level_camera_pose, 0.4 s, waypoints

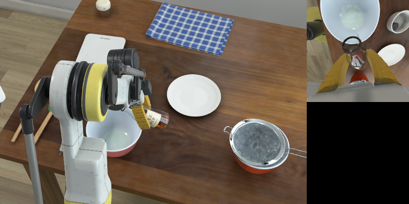R -32 1104 793, 21 98 0, 2 0 100, 54. Camera 2026, -1 79 61, 100 1 0
R492776448521598500502500600054

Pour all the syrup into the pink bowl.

R495778448545589499502500600044
